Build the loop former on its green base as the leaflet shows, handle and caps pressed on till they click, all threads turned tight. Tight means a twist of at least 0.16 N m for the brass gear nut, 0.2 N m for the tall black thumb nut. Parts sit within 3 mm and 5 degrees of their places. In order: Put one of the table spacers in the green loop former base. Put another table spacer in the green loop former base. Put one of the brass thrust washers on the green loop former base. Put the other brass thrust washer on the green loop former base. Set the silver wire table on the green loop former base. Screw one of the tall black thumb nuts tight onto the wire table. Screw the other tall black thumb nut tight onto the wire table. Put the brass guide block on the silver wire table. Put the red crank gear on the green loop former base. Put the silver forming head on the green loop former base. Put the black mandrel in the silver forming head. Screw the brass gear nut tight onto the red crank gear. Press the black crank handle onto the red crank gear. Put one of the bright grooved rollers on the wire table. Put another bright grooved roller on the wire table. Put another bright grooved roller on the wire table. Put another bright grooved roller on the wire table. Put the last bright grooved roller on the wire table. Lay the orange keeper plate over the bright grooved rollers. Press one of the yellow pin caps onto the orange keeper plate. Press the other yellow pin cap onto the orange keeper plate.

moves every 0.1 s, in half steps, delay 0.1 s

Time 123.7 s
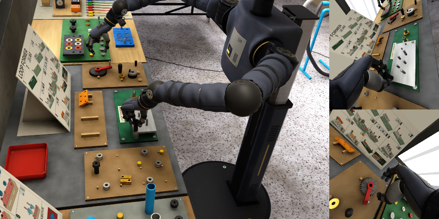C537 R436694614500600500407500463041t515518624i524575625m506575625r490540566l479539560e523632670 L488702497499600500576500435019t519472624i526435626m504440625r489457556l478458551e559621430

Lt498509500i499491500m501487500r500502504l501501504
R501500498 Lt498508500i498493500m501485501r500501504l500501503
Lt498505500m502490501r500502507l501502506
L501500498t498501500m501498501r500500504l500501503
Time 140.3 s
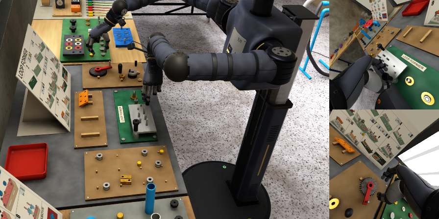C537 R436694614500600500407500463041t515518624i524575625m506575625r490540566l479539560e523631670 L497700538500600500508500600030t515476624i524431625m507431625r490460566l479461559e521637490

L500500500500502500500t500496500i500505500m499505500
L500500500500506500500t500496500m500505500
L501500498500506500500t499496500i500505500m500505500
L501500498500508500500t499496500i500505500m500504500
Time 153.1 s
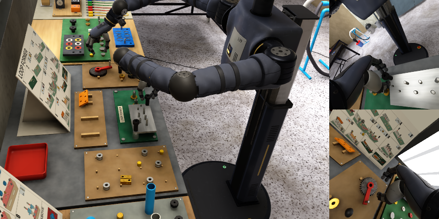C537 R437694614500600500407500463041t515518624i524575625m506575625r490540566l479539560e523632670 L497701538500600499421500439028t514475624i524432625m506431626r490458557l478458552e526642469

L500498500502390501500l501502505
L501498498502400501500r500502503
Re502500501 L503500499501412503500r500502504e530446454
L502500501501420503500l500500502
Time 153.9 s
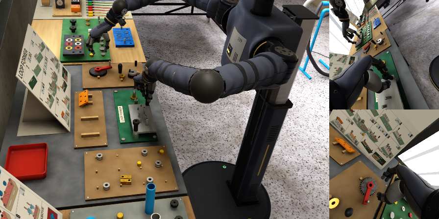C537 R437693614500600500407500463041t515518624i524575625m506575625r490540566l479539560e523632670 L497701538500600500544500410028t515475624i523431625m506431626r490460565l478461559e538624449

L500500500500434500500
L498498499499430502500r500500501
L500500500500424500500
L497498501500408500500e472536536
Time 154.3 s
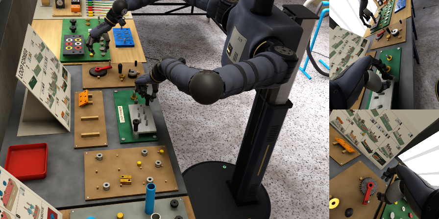C537 R437694614500600500407500463041t515518624i524575625m506575625r490540566l479539560e523631670 L498701538500600500581499441028t515475624i523431625m506431626r490460566l479461559e537630449

L497500501499394502500e457530560
L499500502499388502500
L499498502500388500500e451526594
L500500500498388499500
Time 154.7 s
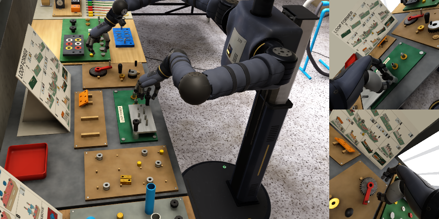C537 R436694614500600500407500463041t515518624i524575625m506575625r490540566l479539560e523632670 L497701538500600501600500503028t515475624i523431625m506431626r490460566l479461559e530635459

L502502501496388498500e462516599
L504504500497388497500e467482601
Re502498501 L503500499496388498500e475446594
L500496500498388499500
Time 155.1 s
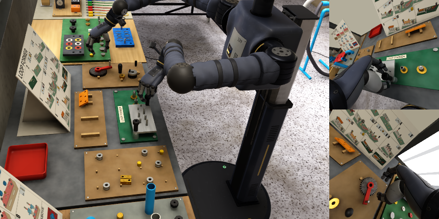C537 R436694614500600500407500463041t515518624i524575625m506575625r490540566l479539560e523632670 L497701539500600501567499575028t515475624i523431625m506431626r490460566l479461559e523637479

L500498500498404499500
L503502499499446497500
hold
hold
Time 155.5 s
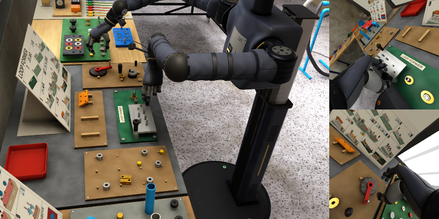C537 R436694614500600500407500463041t515518624i524575625m506575625r490540566l479539560e523632670 L497701539500600500509500600028t515475624i523431625m506431626r490460566l479461559e521637490

hold
L500498500500504500500t500496500i500504500m500506499
L498500499500506500500
L498500499500506500500t500496500i500504500m500506499
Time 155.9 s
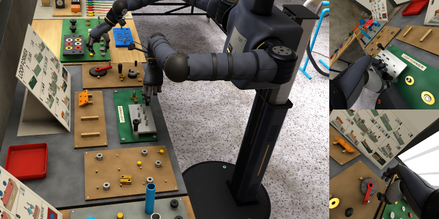C537 R437693614500600500407500463041t515518624i524575625m506575625r490540566l479539560e523632670 L497701539500600500509500600027t515474624i523432625m506432626r490460566l479461559e521637490

L500500500500510500500t500499500i500504500m499500500
L502500501500528500500t500501500i500504500e500482489
L502500501500550500500t500494499i500502500m500503499r500500499e502460486
L500500500500576500500t501482495i499506498m500509497r500500497l500500498e506448472
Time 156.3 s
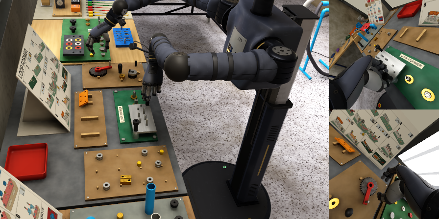C537 R437694614500600500407500463041t515518624i524575625m506575625r490540566l479539560e523632670 L497701539500600500520500598021t515472624i524437625m506436625r490460566l479461559e521636489

L500498500500598500500t501481494i499507497m500509496l501500497
L501498498500610500500t501481494i499509497m500510496r500500497
L499498497500610500500t502478492i498510496m500511495r500500497l501499497
L499498497500610500500t502475491i498511496m500512495
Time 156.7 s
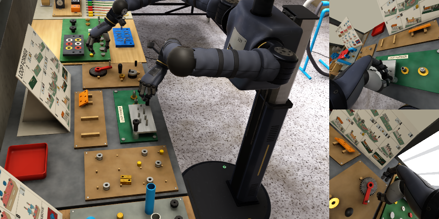C537 R437693614500600500407500463041t515518624i524575625m506575625r490540566l479539560e523632670 L497701539500600500576500565017t516470624i524438625m506437625r491460563l479461557e523626480

L498498499500610500500t502472489i498512496m499514494r500500497l500500498
L498498499501610498500t502471488r500500497l500500498e546478409
L499498497503610499500l500500498e548474423
L499500497502604501500i498513495r499499497l500499498
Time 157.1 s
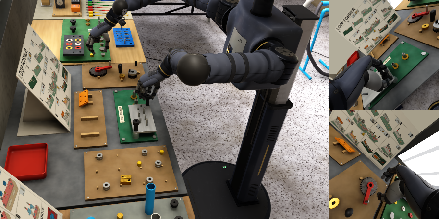C537 R437693614500600500407500463041t515518624i524575625m506575625r490540566l479539560e523632670 L498701539501600499599499489016t516469624i524438625m505438625r491460560l479460554e530622461

L498500499502596501500t501473489i498513495l500499498e530456471
L498500499503578499500t500475490m501513494
L498498499503554499500t500476491i498512496r500499499l500499499
L498498499501538498500
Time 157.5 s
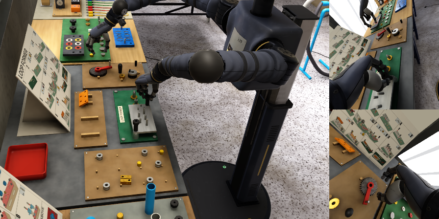C537 R437693614500600500407500463041t515518624i524575625m506575625r490540566l479539560e523632670 L498701538500600500569500427016t517469624i524438625m505438625r490459557l478459552e536613455

L498498499500534500500t500480493i498509497m500510496r500498499e497464527
L497498501500532500500t499485495i498506498m499508497l500500499
L497500501500532500500t499485495e499548471
L497500501500538500500t500483494i498507497
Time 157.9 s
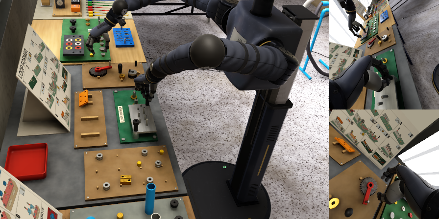C537 R437693614500600500407500463041t515518624i524575625m506575625r490540566l479539560e523632670 L497701539500600500548499412017t516470624i524438625m506437625r490458556l478458551e536606459

L498500499500552500500t500478492i499508497m500510496e503618451
L498500499500566500500t501473489i498512496m500512494e501630468
Re498500499 L498498499500574500500t501471488i498513496m500513494e494622493
L498500499500588500500t501470488i498514496m500515494
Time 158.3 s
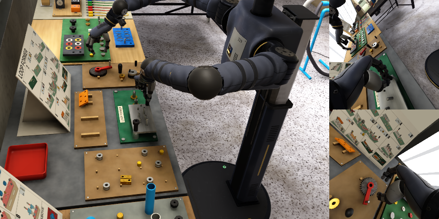C537 R437693614500600500407500463041t515518624i524575625m506575625r490540566l479539560e523632670 L497701538500600499513499401016t516470624i524438624m506438625r490457556l478458550e536628450

L498500499501602498500i498515495
L500500500501612498500e455530579
L500500500500614500500t500473489i498513495m499514493
L500500500498612499500t500476491i498511496m499513494e455502600
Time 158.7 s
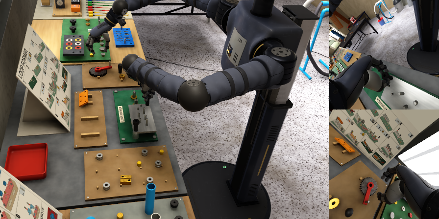C537 R437693614500600500407500463041t515518624i524575625m506575625r490540566l479539560e523632670 L497701538500600501445500416016t516469624i524438625m507438625r490457556l478458550e530642460

L500500500498612499500t500478492i498510497m499512495e461486601
L500500500497612501500t500479493i498509497m500511496
L500498500497612501500t500480493e477480590
L500500500496614500500i498509497m500510495
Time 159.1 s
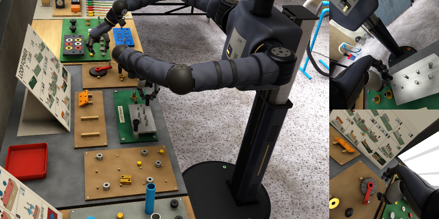C537 R436694614500600500407500463041t515518624i524575625m506575625r490540566l479539560e523632670 L497701538500600502402500482016t516469624i524438625m506438625r490457556l478458550e523640480

L500500500496606500500t499481493i498508497
L500498500497566501500
L500498500498526499500t500479493i498510497m499511496
Lt500475491i498512496m499513494
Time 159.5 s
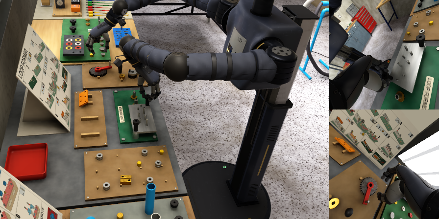C537 R436694614500600500407500463041t515518624i524575625m506575625r490540566l479539560e523632670 L497701539500600501413500549017t516469624i524438625m506437625r490457556l478458550e520638492

Lt501473490i498513496m499514494
Lt500480493i498510497m500511496
L502498501499494502500t500493498i499503499m500504499
L502498501499486502500t500501500i500499500m500499500
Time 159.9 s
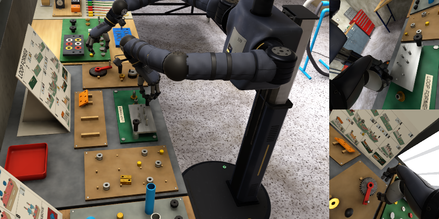C537 R436694614500600500407500463041t515518624i524575625m506575625r490540566l479539560e523632670 L497701539501600500414500551016t516469624i524438625m506437625r490457556l478458550e520638492

L503500499500468500500t500502500i500498500m500498500
L500500500500448500500t500503500i500497500m500497500
L500500500500422500500t500503500i500496500m500496500
L501500498500402500500e512512436
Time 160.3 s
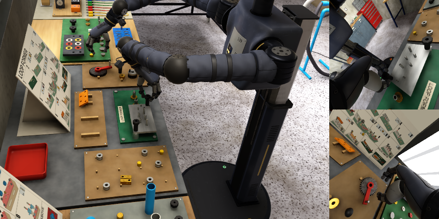C537 R436694614500600500407500463041t515518624i524575625m506575625r490540566l479539560e523632670 L497701539500600500405500530022t516472624i524435625m506435625r490457556l478458550e521640490

L502500496500392500500i500498500m500497500r500500501l500500501
L500500496500388500500t500501500r500500503l500501503e527508407
L501500498502388501500i499499500r500501504l501503504
L503500499502388501500m501500500r500502507l501501504e543500399
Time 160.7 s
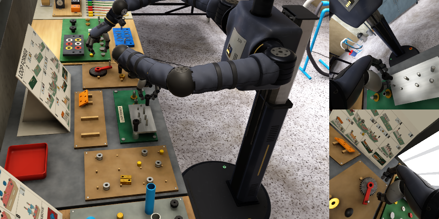C537 R436693614500600500407500463041t515518624i524575625m506575625r490540566l479539560e523632670 L497701539500600499410500456027t516474624i524432625m506431625r490457557l478459552e524642474

L503500499500388500500r500501504
L500498500502392501500r500499503l500500502e546480418
L500500500502402501500r500500502l500500502
Re500502500 L500498500501410503500e530444454
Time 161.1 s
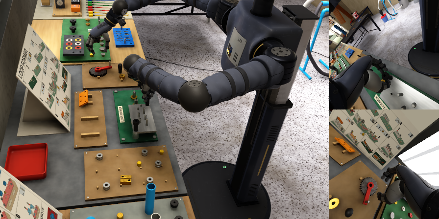C537 R437694614500600500407500463041t515518624i524575625m506575625r490540566l479539560e523632670 L497701538501600499470499405028t516475624i523432625m507431625r490459563l478460556e533640455

L500500500501420503500l500500502
L502498501502430501500r500500502e510432491
L503500499500438500500r500500502e508444497
L502498501500442500500r500501501l501500501e506474496
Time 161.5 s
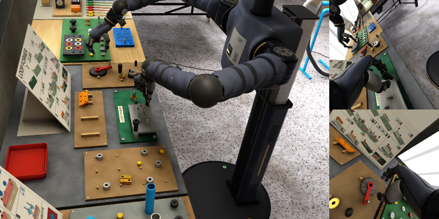C537 R437693614500600500407500463041t515518624i524575625m506575625r490540566l479539560e523632670 L497701538500600500534500406028t515475624i523431625m507431625r490459565l478460558e538625449

L502500501500440500500
L500500500500434500500
L500500500500430500500l500501501
L499498502502424501500
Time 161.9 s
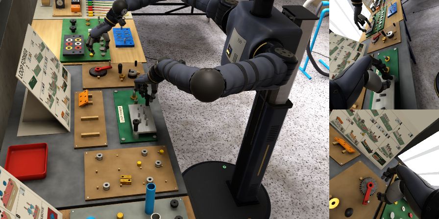C537 R436693614500600500407500463041t515518624i524575625m506575625r490540566l479539560e523633670 L498701538501600499567499426028t515475624i523431625m507431625r490460566l479460559e538626448

L497500501499408502500
L497500501499394502500
L499500502500388500500e450528581
L499500502500388500500
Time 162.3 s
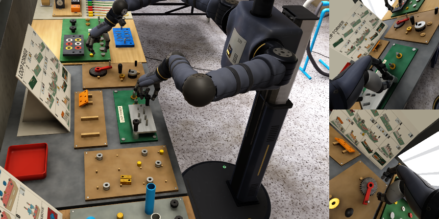C537 R437693614500600500407500463041t515518624i524575625m506575625r490540566l479539560e523633670 L497701538500600500598500482028t515475624i523431625m507431625r490460566l479461560e533634455

L500500500498388499500e457532595
L503500499498388499500e463518595
L503502499496388498500e467480601
Re501496498 L502502501497388497500e474448596
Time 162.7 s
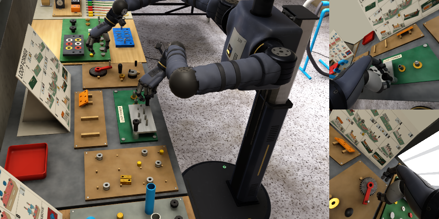C537 R436694614500600500407500463041t515518624i524575625m506575625r490540566l479539560e523632670 L497701538499600501574499567028t515475624i523431625m507431625r490460566l479461560e523638479

L499498502498388499500
L502496501498404499500
L503500499499446497500
hold
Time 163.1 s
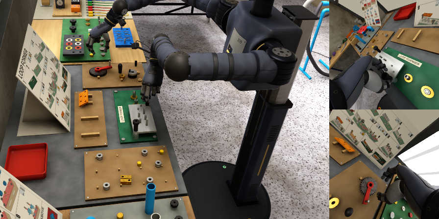C537 R437694614500600500407500463041t515518624i524575625m506575625r490540566l479539560e523632670 L497701539499600500515500599028t515475624i523431625m507431625r490460566l479461560e521637489

hold
hold
L500500500500504500500t500496500i500505500m500505500
L500500500500506500500
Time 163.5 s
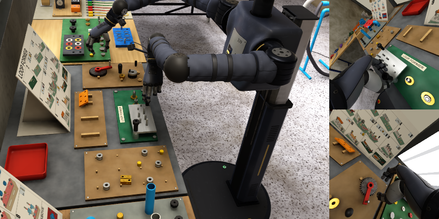C537 R437693614500600500407500463041t515518624i524575625m506575625r490540566l479539560e523632670 L497701538500600500508500600028t515475624i523431625m507431625r490460566l479461560e521638490

L501500498500506500500i500505500m500506500
L501498498500510500500t499497500i500504500m500505500
L500498500500528500500t500490498i499505499m499505498r500500499l500500499e500480489
L500500500500550500500t502478493i499510497m499510495r500500497l501500497e502458486
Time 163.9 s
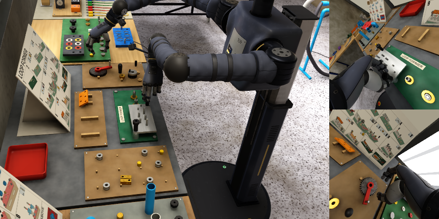C537 R436694614500600500407500463041t515518624i524575625m506575625r490540566l479539560e523632670 L497701538500600500516500599020t516472625i524437626m507437626r490460566l479461560e521636489

L500500500500578500500t503469487i498514494m499514492e506450472
L500500500500598500500t502471488i498513495m500513494r500500497l501499497
L501498498501608498500t501471488i498514495m500515493r500500497l501499497
L499498497501610498500t501470488r500500497
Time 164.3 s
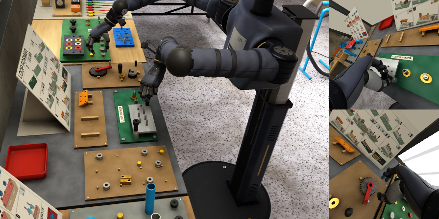C537 R437694614500600500407500463041t515518624i524575625m506575625r490540566l479539560e523631670 L497702539500600500569500572016t517469624i524439625m506437625r490460562l479461556e523627480

L499498497502610501500t500471488r500500497l500500498
L499498497502610501500t500472489i497511496m499514494r500500497l500500498e540476411
L499500497500612500500t500475491i497510497m499513495l500500498
L499500497500610500500t499477492i498509497m499512496r500499498l500499498e547474420
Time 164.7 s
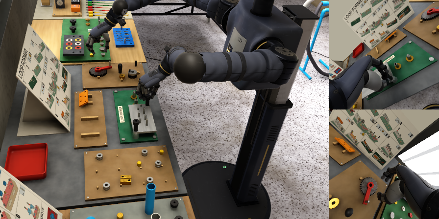C537 R437694614500600500407500463041t515518624i524575625m506575625r490540566l479539560e523631670 L497701539501600500600499509016t517470624i524439625m507438625r491460559l479460554e528623466

L499500497502604501500t499479493m499511496
L499502497503596499500t499480493i499509497m499511496e529454473
L499500497503578499500t499482494i498508498m499510496r499499499l500499499
L498500499503552499500
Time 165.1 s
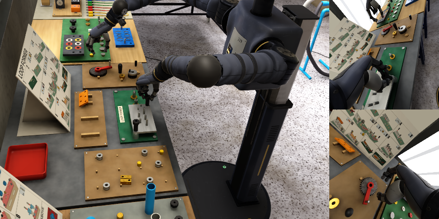C537 R437693614500600500407500463041t515518624i524575625m506575625r490540566l479539560e523631670 L498701539500600499578499437016t517469624i524439625m506437626r491459557l479459552e536616454

L498500499501536498500i498508497r499499499
L496500498500532500500t499482494r500498499
L496500498500532500500t498488496i499506498m500508497e498490510
L496500498500532500500t498484495i499507498m500509496
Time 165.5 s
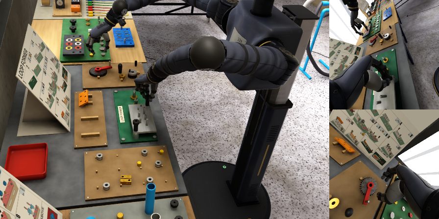C537 R437693614500600500407500463041t515518624i524575625m506575625r490540566l479539560e523631670 L498701539500600500553500415017t517470624i523438625m506437626r490458556l478458551e536606459

L496500500500534500500t499478492i499510497m500511495e503578453
L498500499500548500500t499474491i499511496m500512495e505612448
L498500499500562500500e504632460
L498500499501572498500t499475491e495624487
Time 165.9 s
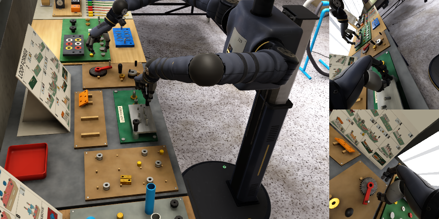C537 R437693614500600500407500463041t515518624i524575625m506575625r490540566l479539560e523632670 L498701539500600499528499404016t517470624i524439625m506438625r490457556l478458551e537620452

L496500498501584498500t499476491i498509497
L496500498501600498500t498478492m500512495
L498500499501610498500
L497500501501612498500t498479493i498509497m500511495e452520592
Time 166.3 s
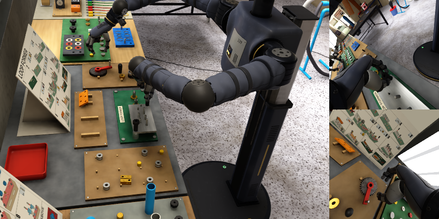C537 R437693614500600500407500463041t515518624i524575625m506575625r490540566l479539560e523632670 L498701538500600500467500406016t516470624i524439625m506437626r490457556l478458551e533640455

L497500501498612499500t498480493i498508497
L499500502498612499500e460492603
L499500502498612499500e465482602
L499500502498612499500
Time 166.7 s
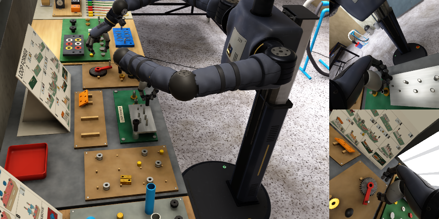C537 R437693614500600500407500463041t515518624i524575625m506575625r490540566l479539560e523631670 L497702538500600501409500459017t516470624i524439625m507437625r490457556l478458551e524642474

L501500503498612499500t499479492i498509497
L501500503498610499500t500478492m499513495
L501498503497576501500
L501498503497532501500t500476491i498510496
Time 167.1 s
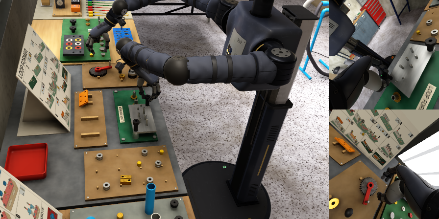C537 R436694614500600500407500463041t515518624i524575625m506575625r490540566l479539560e523632670 L497702538500600501408500538017t516470624i524439625m507437625r490457556l478458551e521639490

hold
hold
Lm499514494
Lt500479493i498509498m499512495
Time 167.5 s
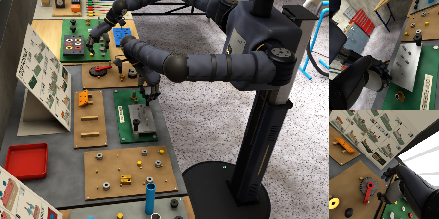C537 R436694614500600500407500463041t515518624i524575625m506575625r490540566l479539560e523632670 L497702538500600500414500551016t516469624i524439625m507437626r490457556l478458551e520639492

L502498501500496500500t500491498i499504499m499505498
L502500501500488500500t500501500i500499500m500499500
L502500501500472500500t500502500i500498500m500498500
L502500501500454500500t500503500i500497500m501497500e500504485
L502500501500428500500t500503500i500497500m500496500
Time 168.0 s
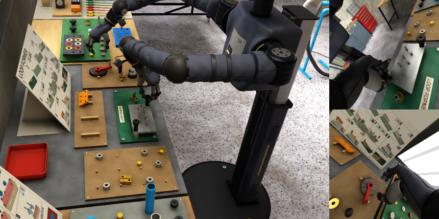C537 R436694614500600500407500463041t515518624i524575625m506575625r490540566l479539560e523632670 L497702538500600500409500542021t516472624i524437625m507435626r490457556l478458551e521640491

L501500498500404500500t500503500i500497500
L501500498500392500500t500502500m500498500e518514423
L499500497500388500500m500499500r500501502l500501501
L501500498500388500500i500499500r500501504l500501503e532504405
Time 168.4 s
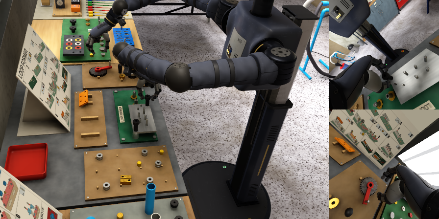C537 R436694614500600500407500463041t515518624i524575625m506575625r490540566l479539560e523632670 L497702539500600500402500479027t516475624i524433625m507431626r490457556l478458551e523642480

L501500498502388501500i500499500m499500500r500503505l501503504
L501498498502388501500i500498500r500501506l501501505e546490402
L501500498502390501500
L501498498502398501500r500500504l500500502
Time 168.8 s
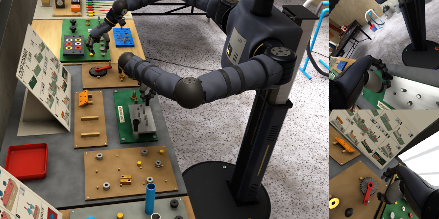C537 R436694614500600500407500463041t515518624i524575625m506575625r490540566l479539560e523631670 L497702539500600499449499414028t516475624i524432625m506431626r490460561l479461555e530642460

L502498501501410503500l500500502e533450449
L502500501501418503500r500500502e521428472
L500500500502428501500l500500502
L502498501500438500500r500500501
